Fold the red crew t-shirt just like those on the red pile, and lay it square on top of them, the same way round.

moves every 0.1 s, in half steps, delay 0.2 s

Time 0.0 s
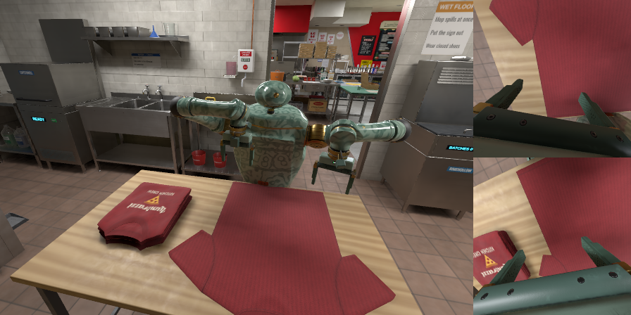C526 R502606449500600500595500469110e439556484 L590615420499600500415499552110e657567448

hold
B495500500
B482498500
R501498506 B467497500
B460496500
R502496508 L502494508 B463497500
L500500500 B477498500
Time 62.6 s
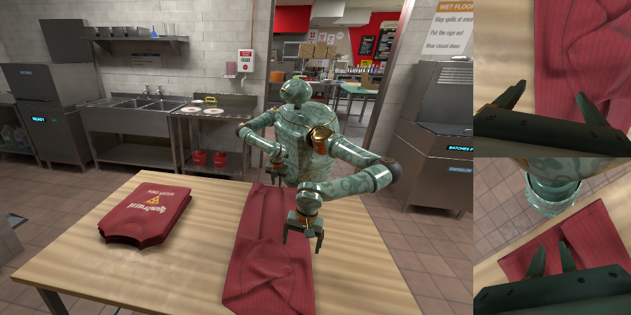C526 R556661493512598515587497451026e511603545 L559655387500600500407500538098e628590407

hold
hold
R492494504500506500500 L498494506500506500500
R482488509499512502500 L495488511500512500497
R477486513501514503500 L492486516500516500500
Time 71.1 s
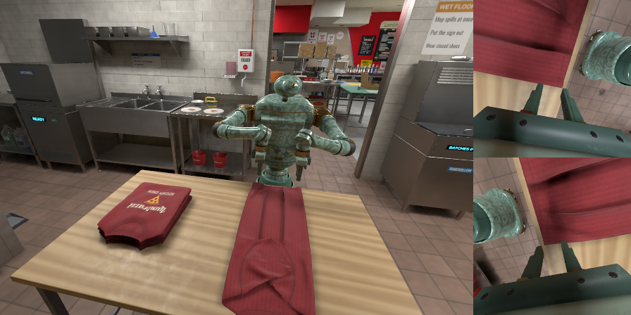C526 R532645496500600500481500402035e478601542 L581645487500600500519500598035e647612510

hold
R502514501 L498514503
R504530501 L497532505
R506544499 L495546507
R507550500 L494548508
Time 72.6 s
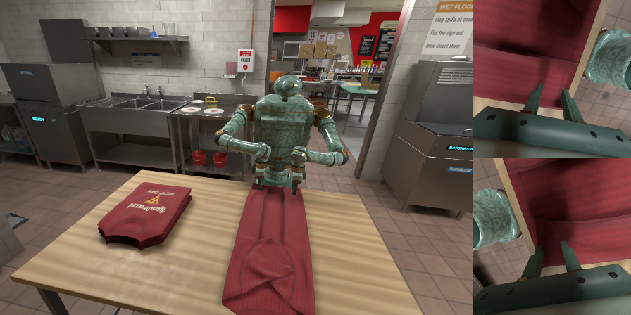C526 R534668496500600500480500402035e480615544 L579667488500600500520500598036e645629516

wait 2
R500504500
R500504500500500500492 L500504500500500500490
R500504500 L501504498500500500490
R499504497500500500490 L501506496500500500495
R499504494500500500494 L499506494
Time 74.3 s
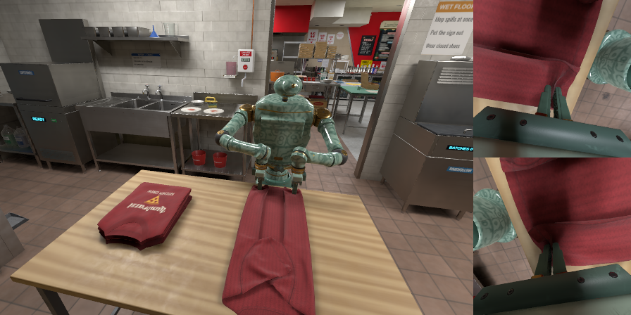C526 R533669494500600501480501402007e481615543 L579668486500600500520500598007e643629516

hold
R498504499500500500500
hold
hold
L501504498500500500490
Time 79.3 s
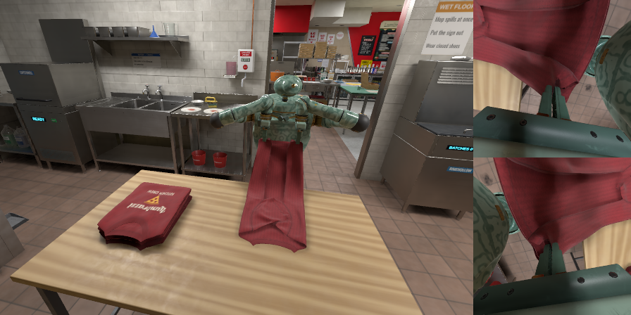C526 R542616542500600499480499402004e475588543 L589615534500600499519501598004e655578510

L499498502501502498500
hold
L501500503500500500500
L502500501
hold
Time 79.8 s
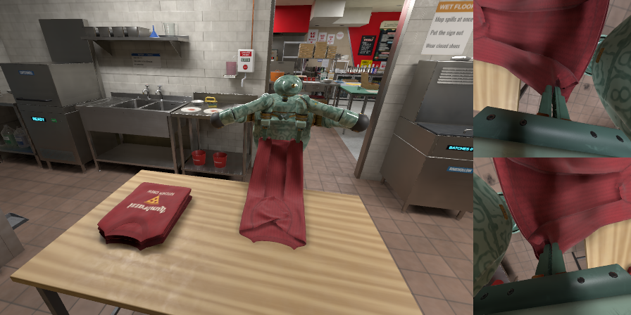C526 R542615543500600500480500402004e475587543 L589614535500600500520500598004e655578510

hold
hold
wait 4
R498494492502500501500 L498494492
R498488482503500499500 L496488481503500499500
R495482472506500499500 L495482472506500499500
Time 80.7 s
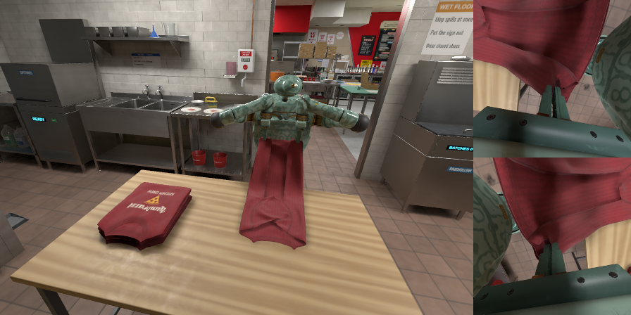C526 R542615543500600500480500402004e475587543 L589614535500600500520500598004e655578510

R494480467 L494480467506500499500
R493476461506500499500 L493478461504500498500e504478505
R493476461506500499500 L494476459504500498500e501476506
R493476461506500499500 L494476459506500499500e499480504
R493478464 L493480464e499482504
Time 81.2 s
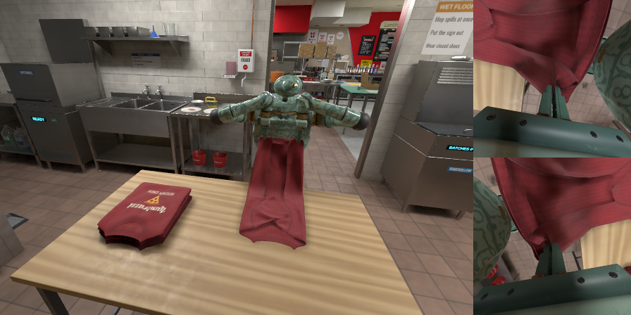C526 R541611534501600505480505402004e475583544 L588610526501600505520495598004e656576511

R494482469503500499500 L494482469503500499500e495474507
R494486477503500499500 L496484478503500499500e499470509
R496492488 L496490488e501482506
Le499494502
L502500501
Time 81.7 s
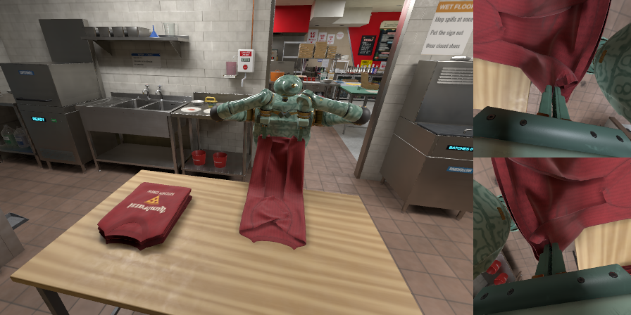C526 R539606526502600509480509402004e475578545 L586605518501600509520491598004e655569512

L502500501
hold
hold
hold
L501500503
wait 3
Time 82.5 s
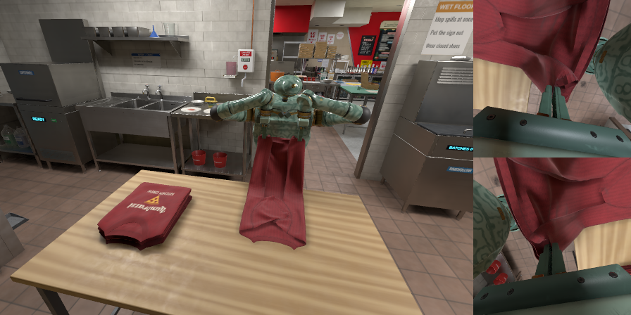C526 R539606526502600508480508402004e475577545 L586605518501600508520492598004e656569513

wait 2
B501500500
B503500500
B506500500
B508500500
B509500500
B510499500
B512499500
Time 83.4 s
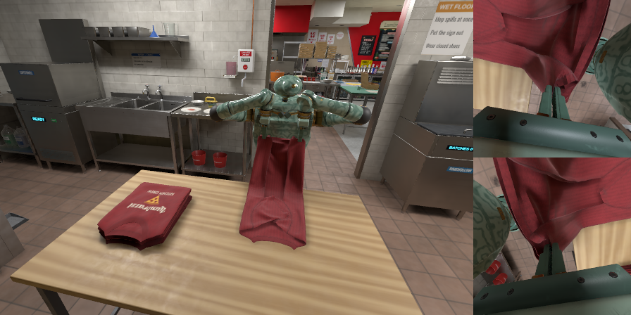C526 R539606524502600508480508402004e475577543 L586605516501600508520492598004e655569511

B514500500
B516500500
B517500500
B518499500
B520499500
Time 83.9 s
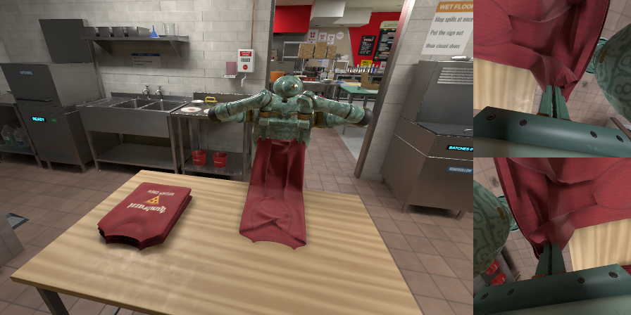C526 R537606517502600508480508402004e473577536 L584605510501600508520492598004e654569504

B521499500
B522500500
B523500500
B524499500
B524499500
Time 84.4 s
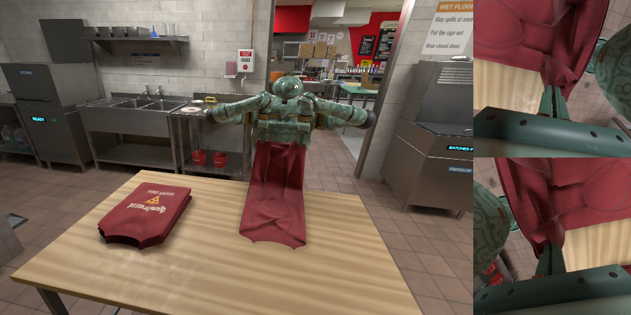C526 R535606507502600508480509402004e471577526 L582605499501600508520491598004e651569494

B525499500
B525500500
B525499501
B525499501
B526499500
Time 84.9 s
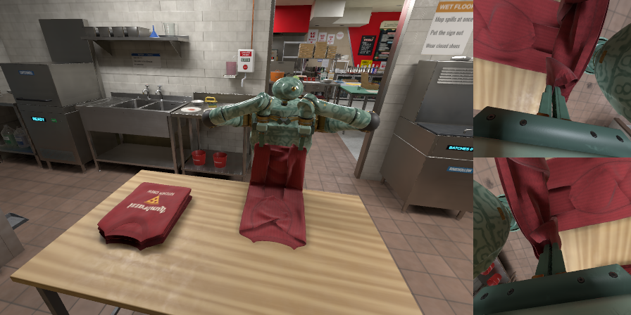C526 R532606495502600508480508402004e468577514 L579605487501600508520492598004e649569482

B526500499
B525500500
B525499500
B524499500
B524499500
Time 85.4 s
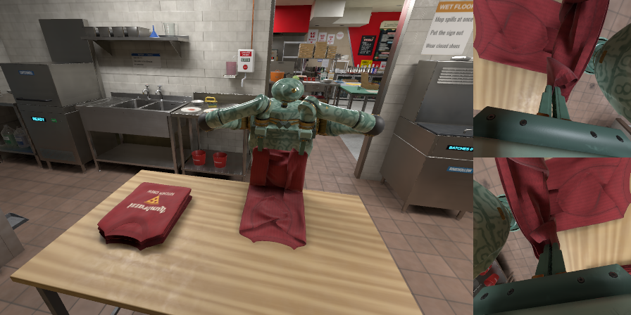C526 R529606482502600508480509402004e465577501 L576605474501600508520491598004e646569469

B522500500
B521500500
B521499500
B520499501
B518499500
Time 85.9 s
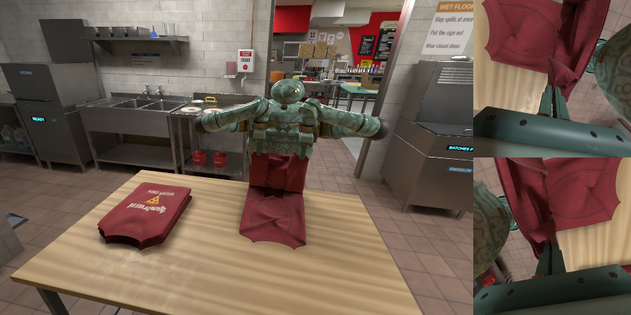C526 R527606470502600508480509402004e463577489 L574605462501600508520491598004e643569457

B516500500
B515500500
B514500500
B512499500
B510499500
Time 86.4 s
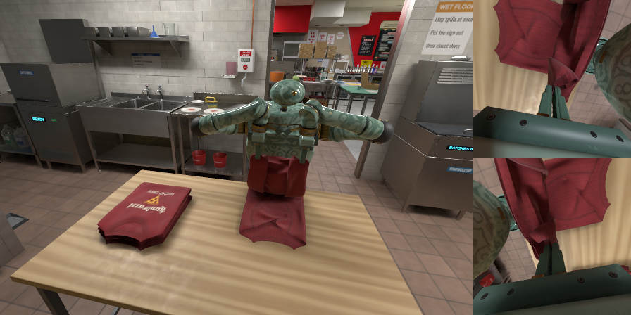C526 R525606461502600508480508402004e461577480 L572605453501600508520492598004e641569448

B508500500
B506500500
B505500500
hold
hold
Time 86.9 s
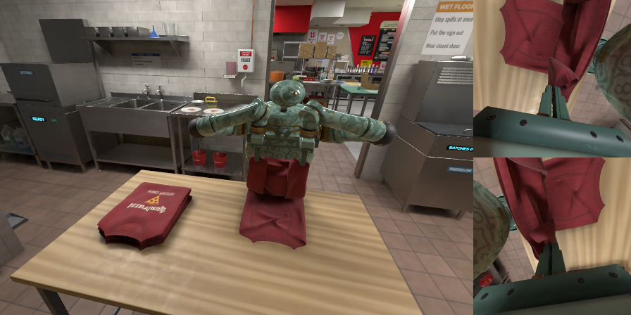C526 R524606456502600508480508402004e460577475 L571605448501600508520491598004e640569443

hold
hold
hold
hold
hold
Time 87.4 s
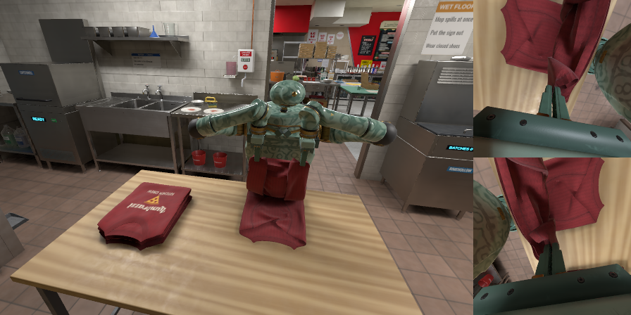C526 R523606456502600508480508402004e460577474 L571605448501600508520492598004e640569443

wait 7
R497508491503500499500 L498508489503500499500
R496518478507500497500 L496518478507500497500
R494528467511500498500 L493528468511500498500
R493532464511500498500 L492532466511500498500
R493538461511500498500 L493538461511500498500
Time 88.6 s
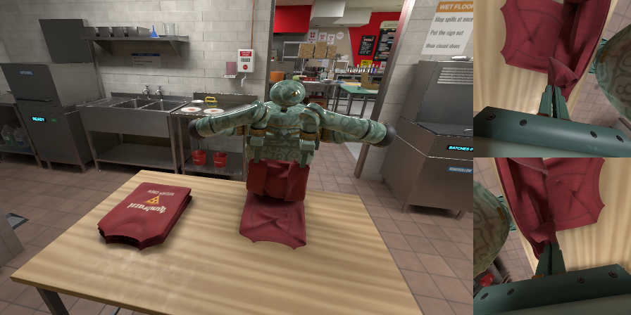C526 R523608453502599511480511403004e460579474 L570607446502599511519489597004e639571442

R490542457514500497500 L492544458514500497500
R490548454514500497500 L492550456515500496500
R490554454517500497500 L491556453517500497500
R492558456517500497500 L492558456517500497500
R493560457517500497500 L492562458517500497500
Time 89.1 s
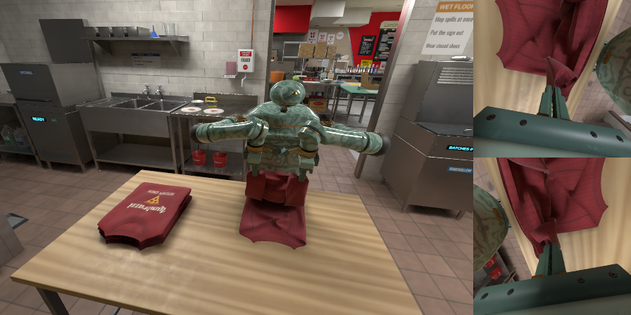C526 R521618443505597523481524405004e462583472 L568617435505597523519476595004e634579439

R494564459515500496500 L493564461515500496500
R492564463514498497500 L493566464515500496500e460552495
R492568466514500497500 L494568467514500497500
R494566467511500498500 L494568469512500496500
R495564472511500498500 L495564472511500498500
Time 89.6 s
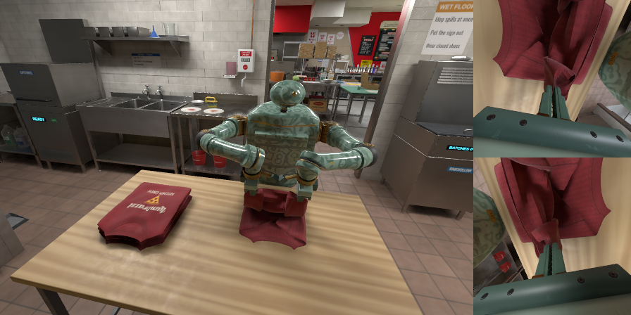C526 R518635431508592538482539410004e469589467 L565634424508592538518461590004e625591437

R497560476511500498500 L494562477511500498500
R497558479511500498500 L496558481509500497500
R498552482508500498500 L497552483508500498500
R497544486506500499500 L499544487506500499500
R497536491506500499500 L498536492506500499500
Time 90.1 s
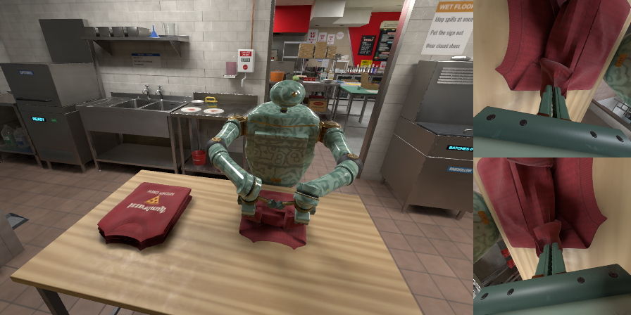C526 R517651424510587548483549415004e481597463 L564651416510587549517451585004e613601437

R499522494 L498520496
hold
hold
L502498501
hold
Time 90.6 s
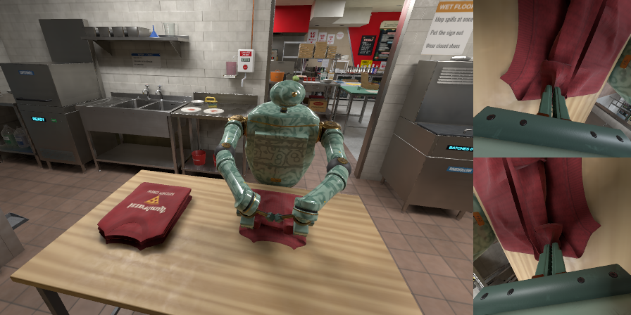C526 R516659421511585552483553417004e489601461 L563658414510585552517447583004e606606439

hold
R501498503
hold
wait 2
R500498500500500500510 L500500500500500500510
R500498500497500501516 L500498500497500501516
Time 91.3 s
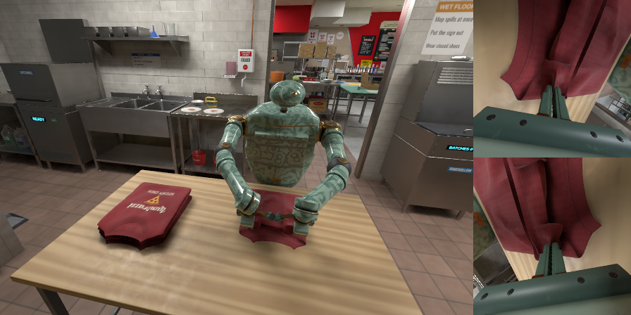C526 R516659421511585552483553417004e489601461 L563658414510585552517447583004e606606439

hold
R500498500497500501509 L500498500497500501508
R499498497494500501500 L498498499496500499500
R501496496494500501500 L499496497494500501500
R499490494492500502500 L497488493491500503500
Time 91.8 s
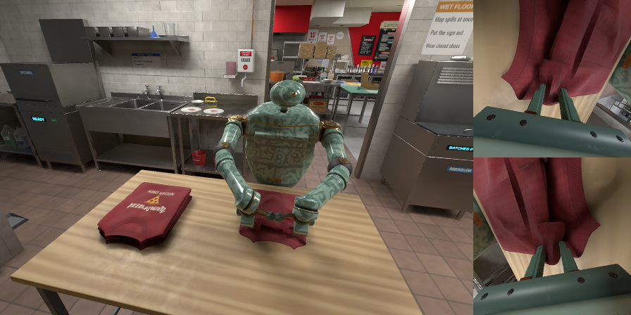C526 R516659421510586550483551416029e488601461 L563658413510586550517449584028e607606439

R498482492486500503500 L498482489486500503500
R496472488483500503500 L497474486483500503500
R496466485483500503500e479488505 L497468486483500503500
R497468486483500503500 L497466486485500504500
R498470489483500503500 L496468488485500504500
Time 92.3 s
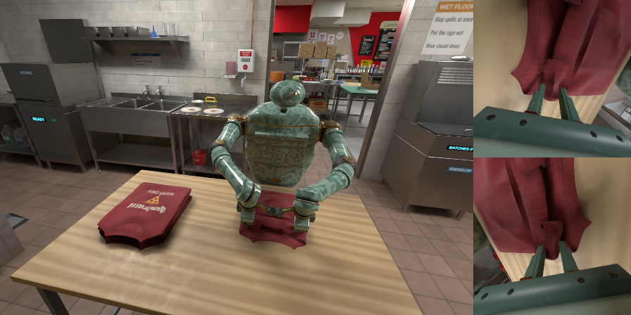C526 R516655419508591541482542411029e483598462 L562654411508591540518459589028e611604438

R501476496486500503500 L499476494484500501500
R502482504486500503497 L502482504483500503497
R506486523483500503500 L504486522483500503500
R508488542482500502496 L505488542483500503496
R512490557482500502500 L507490558485500504500
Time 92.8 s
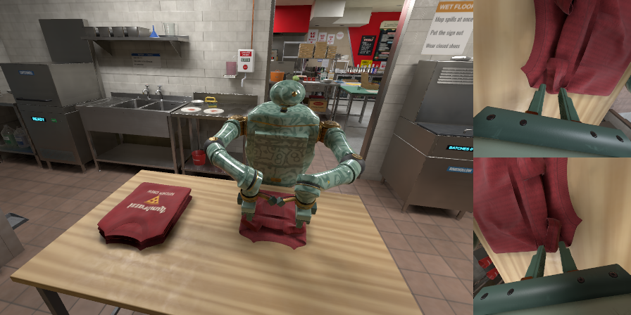C526 R516649417505596528481528406026e477596464 L562648409505596527519473594025e617601437

R516492565483500503497 L508492566485500504497e555508504
R518494566485500504500 L508492566485500504500
R518494563486500503497 L508494563483500503500
R513498552487500501500 L506498552486500503500
R511504541489500502500 L503504541489500502495
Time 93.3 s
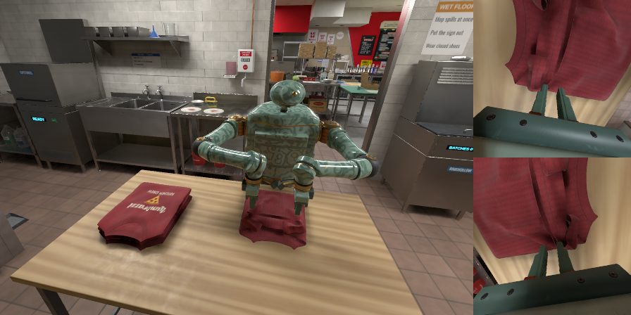C526 R519647432502599511481512403017e463598470 L564646424502599512519488597019e631601438

R510516531492500502500 L502514533492502502500
R508526527494500501495 L504524527493500503500
R507534522494500501500 L501534523494500501500
R506536519493500503500 L501536520494500501500
R505524511 L499524512
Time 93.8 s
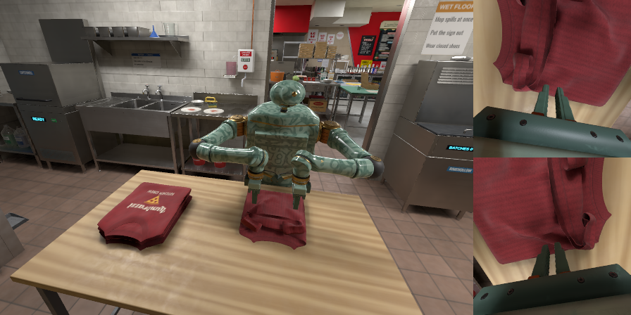C526 R522651441501600502480503402012e459602474 L566650434500600502519498598014e637603439

L501508506499500502497
hold
hold
L500500500
hold
hold
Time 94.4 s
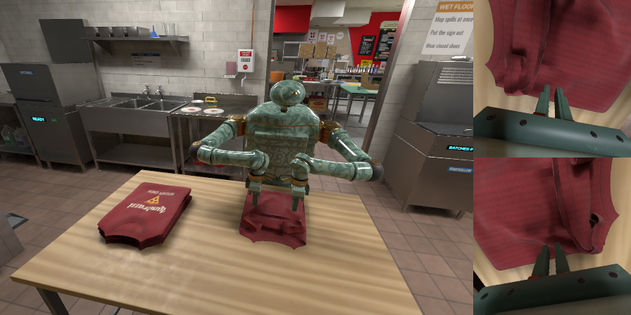C526 R523655443500600500480500402012e458605475 L566654436499600500520500598011e638607440

hold
R499514502 L500514500
R499528502 L500528500e497526505
R500534500 L501532503e498530506
R500528500 L501528503498500499500e498526506
R501524503 L502524501
